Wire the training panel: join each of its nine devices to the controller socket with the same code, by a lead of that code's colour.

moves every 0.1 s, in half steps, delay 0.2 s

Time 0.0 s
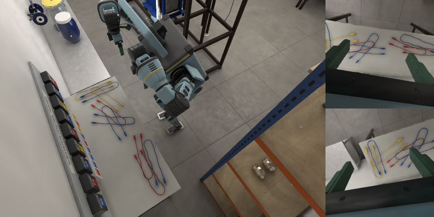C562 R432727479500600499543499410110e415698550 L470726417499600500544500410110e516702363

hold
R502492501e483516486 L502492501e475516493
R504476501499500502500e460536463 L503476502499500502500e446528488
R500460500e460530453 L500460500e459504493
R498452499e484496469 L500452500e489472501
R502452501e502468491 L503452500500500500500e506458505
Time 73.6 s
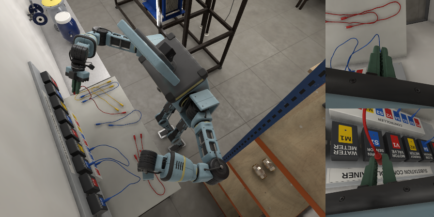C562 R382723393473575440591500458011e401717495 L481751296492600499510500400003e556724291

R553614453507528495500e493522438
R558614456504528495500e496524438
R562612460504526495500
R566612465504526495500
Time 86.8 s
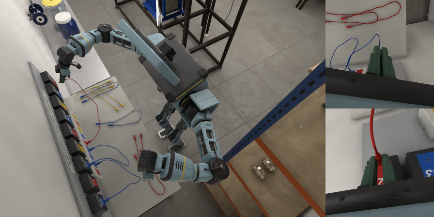C562 R335759439456586475550500413011e405727513 L481751296492600499510500400003e556724291

R486500492
R486500492
R486500492
R485500490
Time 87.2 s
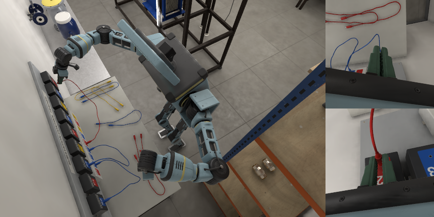C562 R332759437456586475550500413011e404727510 L481750296492600499510500400003e556724291

R483500489
R480500489
hold
hold
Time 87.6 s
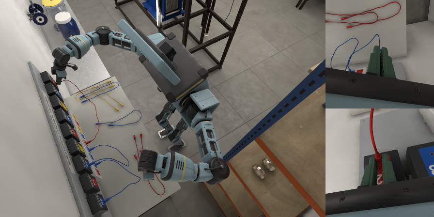C562 R330759436457587475550500413011e403727507 L481750296492600499510500400003e556724291

hold
hold
R491500495
R497500498499500504513
hold
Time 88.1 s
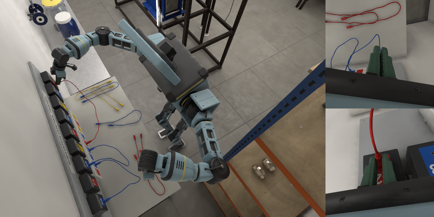C562 R330759436457587475550500414011e403727507 L481750296492600499510500400003e556724291

R497500498499500502500
hold
hold
R505492504
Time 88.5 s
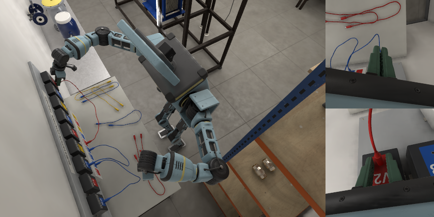C562 R329759435456587475550500414024e403727507 L481751295492600499510500400003e556724291

R509484505
R521470512
R537462521e514480531
R557464535
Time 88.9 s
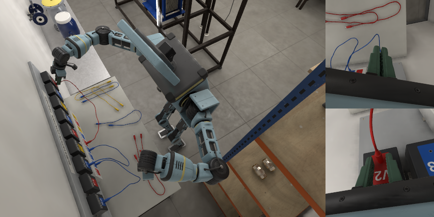C562 R331757436456586475550500414024e403727508 L481751296492600499510500400003e556724291

R576476540500500500482
R586504530500502500500
R588530508500506500500
R588560483500512497500
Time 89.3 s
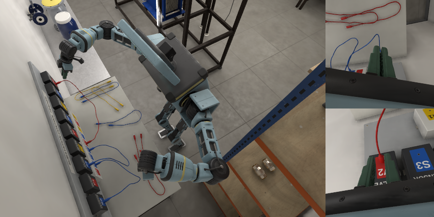C562 R342750442456586475550501414019e408724518 L481751296492600499510500400003e556724291

R584580465500518497500
R577592451500520500500e486514479
R569596445500520500500
R563596440500520500500
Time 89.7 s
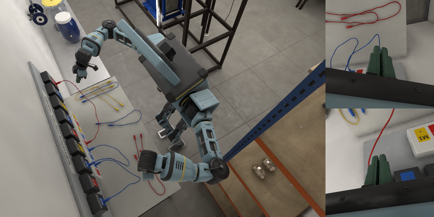C562 R362764439453586480541500409002e410728524 L481751296492600499510500400003e557724291

R560596438498520499500
R557600438498520499500
R556602440500522500500e471540411
R554602441500522500500e478544406
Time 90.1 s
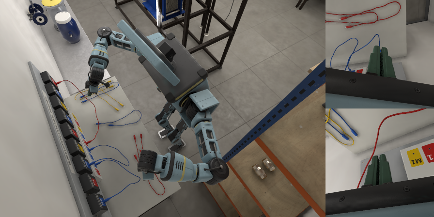C562 R375785426451586487527500404002e404733513 L481750296492600499510500400003e556724291

R552602441500520500500e485552406
R548604446498518499500e494560411
R537600450500516500500e501562419
R516584454500510500500e507552434
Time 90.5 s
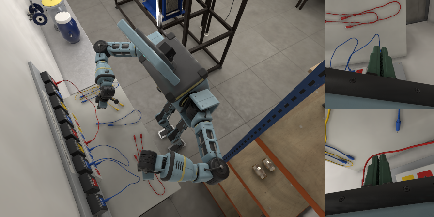C562 R387807413449586495512501401002e399743493 L481751295492600499510500400003e556724291

R491566457500504500522e509538451
R462540457e507518462
R448524459e503508467
R452508467e501500476
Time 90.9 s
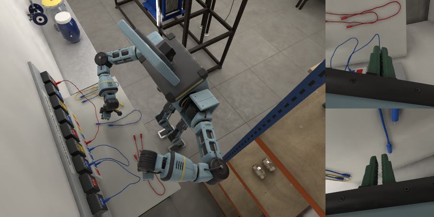C562 R388823403449586498505501400016e400754478 L481750296492600499510500400003e556724291

R468502480
R483496492
hold
R500500500
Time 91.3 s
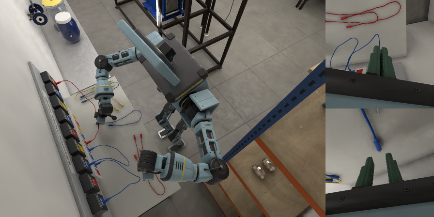C562 R380825397449586498505501400024e401755473 L481751295492600499510500400003e556724291

hold
hold
hold
hold
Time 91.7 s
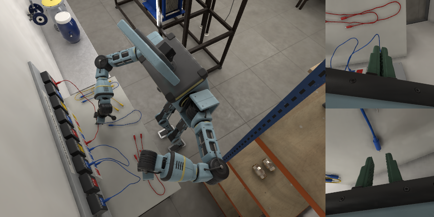C562 R379825397449586498505500400024e401755472 L481751296492600499510500400003e556724291

R500508500
R497516500
R496526502
R494532501
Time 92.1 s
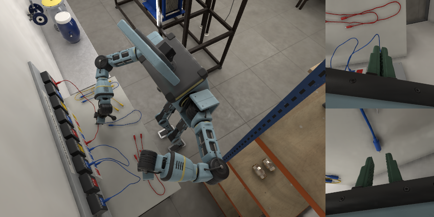C562 R379826397449586498505500400024e401755472 L481750296492600499510500400003e556724291

R496536502
R497532500
R497526500
R500520500
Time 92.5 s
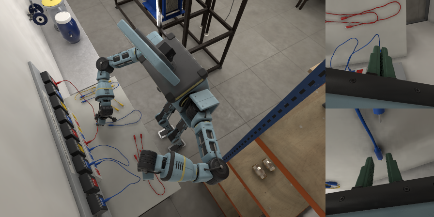C562 R378833398449586498505501400024e402759472 L481751296492600499510500400003e556724291

hold
hold
hold
R500504500498498499476
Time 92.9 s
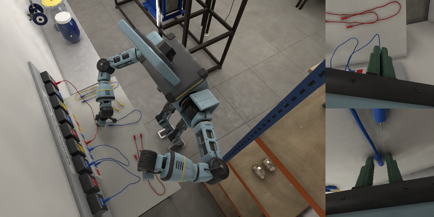C562 R378836398449586498505500400024e403761471 L481750296492600499510500400003e556724291

hold
hold
hold
hold
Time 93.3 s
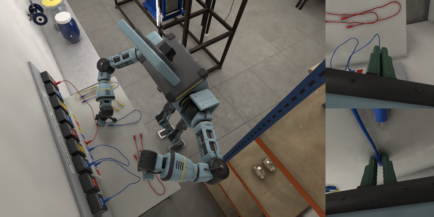C562 R378836398449586497506500400011e403761472 L481750296492600499510500400003e556724291

hold
R503488500e496488499
R506472502
R520452513
R543448526
R563452537e492478532
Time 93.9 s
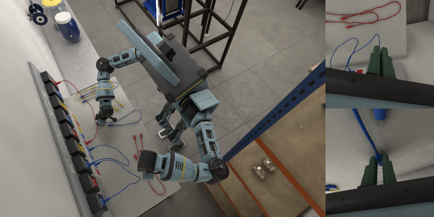C562 R378835398449586497506500400011e402759472 L481751296492600499510500400003e556724291

R570458540e494480531
R553440529500498500500e493472525
R534414509500492500500e492460517
R532394482497488500500e491450498
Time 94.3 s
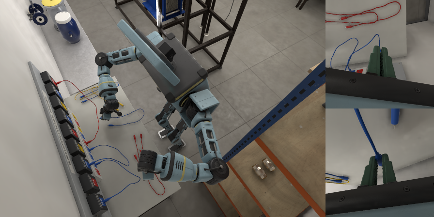C562 R391823405449586496506499400011e400755479 L481750296492600499510500400003e556724291

R540384460493486499500e492448481
R549384445491484498500e496448463
R556388440490484497500e499450456
R561394436488484498500e503452448
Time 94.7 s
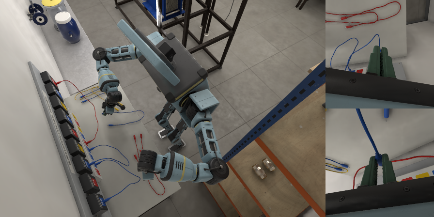C562 R397805404449586491513497401011e399745480 L481750296492600499510500400003e556724291

R561398433487484497500e506454444
R558398426487484497500e510452439
R553400420487484497500e515452436
R542404411488484496500e521454432
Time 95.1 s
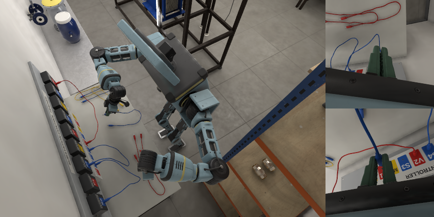C562 R409782391452585479524489404011e399735469 L481750296492600499510500400003e556724291

R531408402490484497500e525456433
R511420393490484497500
R488430386491484498500
R464456385496486499500
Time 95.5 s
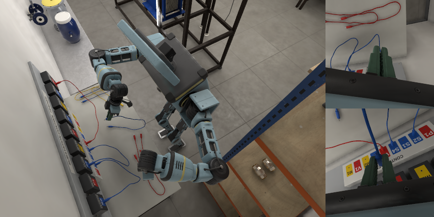C562 R420761373458584466535480408011e403725455 L481751296492600499510500400003e556724291

R446478388497486500500
R443514404499488502500
R452544426499490502500e519524464
R465580451499494502500e509540476
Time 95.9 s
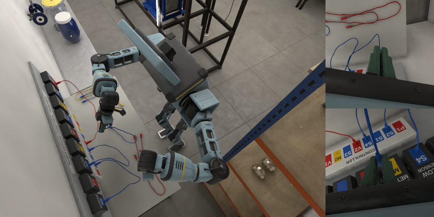C562 R415747346464583458545476414011e410721440 L481751296492600499510500400003e556723291

R476608473e499556492
R487628490e494568501
R497636500e495572506
R506638505e497572508
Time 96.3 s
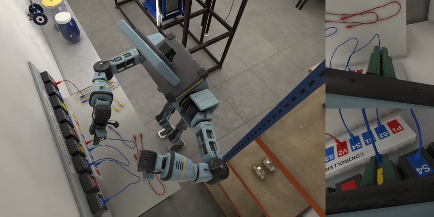C562 R408759335466583456550476417011e413729434 L481751295492600499510500400003e556724291

R508630506e501568506
R502612501e506560502
R491582495e510544497
R483552492e511526493
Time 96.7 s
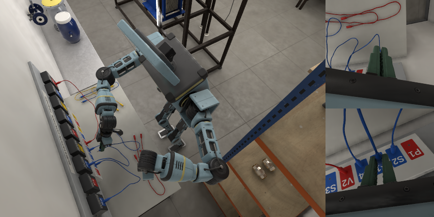C562 R408791335466583456550476416011e412744435 L481751296492600499510500400003e556724291

R482524488
R486506492
hold
hold
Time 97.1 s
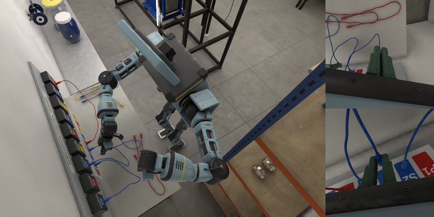C562 R405803333465583456550476416011e414750434 L481750296492600499510500400003e556724291

hold
hold
R492492497
R484484495
R479482491
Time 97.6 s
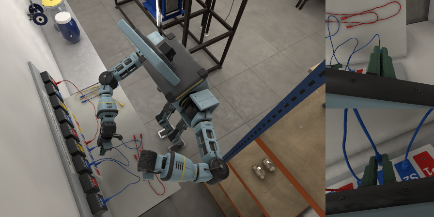C562 R404803332466583456550476417011e415751434 L481751296492600499510500400003e556724291

R477486490
R479492488
R480498489
R485500490
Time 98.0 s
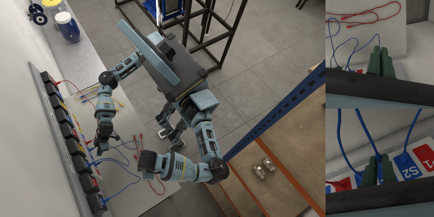C562 R401801331466583456549476416011e415749433 L481750296492600499510500400003e556724291

R486500492
R488500493
R486498492
R485498490
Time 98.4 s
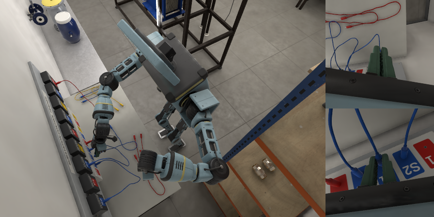C562 R397800329466583456549476416011e417749431 L481751296492600499510500400003e556724291

R483498489
R482498488
R482498488
hold
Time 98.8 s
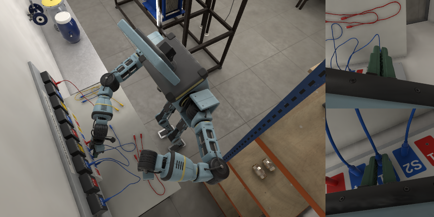C562 R395800328466583456549476416011e418749429 L481750296492600499510500400003e556724291

R482498491
hold
hold
R489498494
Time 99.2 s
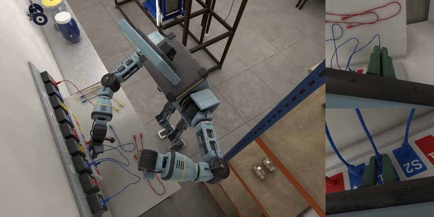C562 R394800327467584457549476416011e419749428 L481750296492600499510500400003e556724291

R496498499496500505513
hold
R501502498
hold
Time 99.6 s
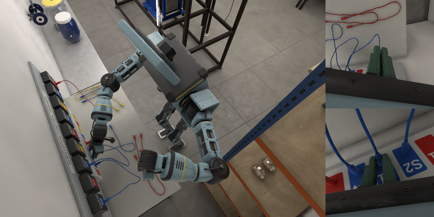C562 R394800327466583457549476416018e418749428 L481750296492600499510500400003e556724291

R503498500
R502492504
R505484509e487486513
R513466516e481476518
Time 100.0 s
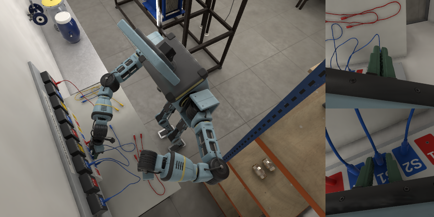C562 R394800327465583456549476416024e418749429 L481751296492600499510500400003e556724291

R521446519e478470521 L500500503
R531418519e481458521 L493506512499500502500
R536396519e485446516 L483518528499502504500
R533380513e492436507 L469532552499510507500
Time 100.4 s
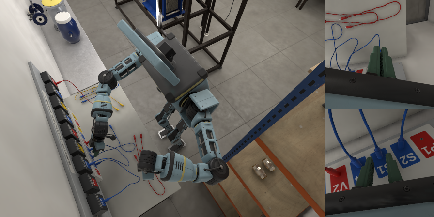C562 R397793330465583456550476417024e415745432 L481751296492600499510500400003e556724291

R526382513e496436505 L456548575500518510500
R513392523501500498500e494442513 L444558593500526513500
R500414541502498497500e485454529 L438564607502532514500
R489434575507498495500 L436568613503536515500
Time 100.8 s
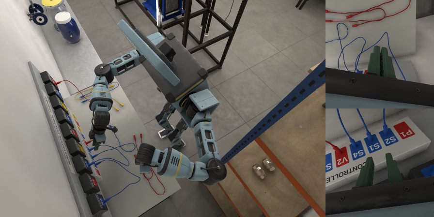C562 R404769333465583456550476416024e412732434 L474757306487599499503500400003e553725290

R482454606511496493482 L436570613504536514500
R477464622513490493500 L436566613506536515500e422518505
R476476629515484491500 L436566613506536515500e416522510
R477484632515482491500 L437568611506534515500e411530516
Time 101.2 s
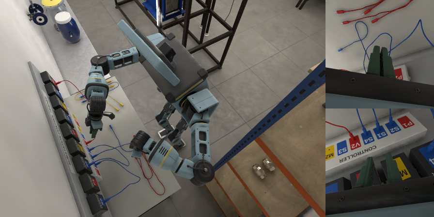C562 R402754348469585459550478416017e407725446 L461771329478597505478500402003e540728290

R477492632515482491500 L439570612506534515500e409540522
R476494634515482494500 L439568612507536513500e408546529
R474496635516480492500 L440572614508536512500e406552538
R474498635516480492500 L443572613510534513500e414554544
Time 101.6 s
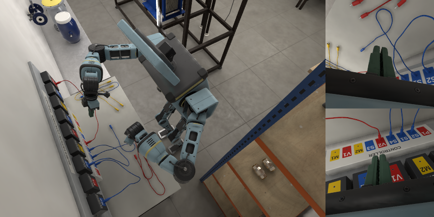C562 R397750376478591464559483421002e400724469 L448786353471594515454500411003e521734293

R476500634515482494500 L446574610510534513500e422560550
R474502635517482495500 L446576610510534510500e423560559
R473504634517482495500 L447578606510534510500e429560564
R473504634517482495500 L450578588508528509500
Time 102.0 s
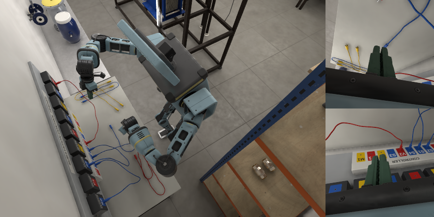C562 R393749401486595471568488428002e399725492 L437800374469591527435501424003e502746302

R473502634517482495500 L452578564505522507500
R475502631517484495500 L437564521503512502500
R475504628515484497500 L421548483502504501521
R477506612514488498500 L414530460
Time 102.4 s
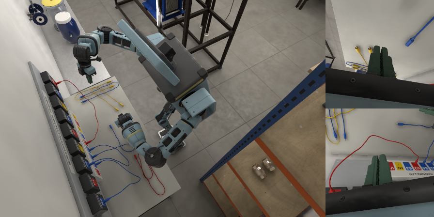C562 R387749433493598481578494438002e405728513 L425818396472587541418500443003e489758316

R482504590514494498500e530496549 L420516457
R486502563e521498532 L439506464
R490500538506500499500e512500517 L462502477
R496502518 L482502488
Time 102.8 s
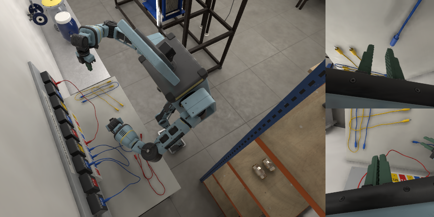C562 R382750458496599491583498444002e412729527 L409825391473587542417501445024e484762323

R499500504 L494500495
hold
hold
hold
